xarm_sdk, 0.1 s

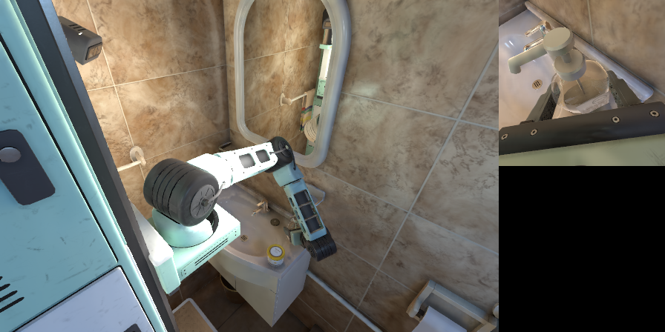R 659 -159 867, 44 72 -54, 85 -52 0, 74. Camera 46 -500 1651, 58 58 -57, 71 -71 0
arm.set_servo_cartesian([658.8, -159.4, 867.2, -179.9, -57.4, 58.2])
arm.set_gripper_position(568)

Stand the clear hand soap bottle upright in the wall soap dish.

arm.set_servo_cartesian([650.9, -161.2, 878.4, -180.2, -55.0, 56.0])
arm.set_gripper_position(492)
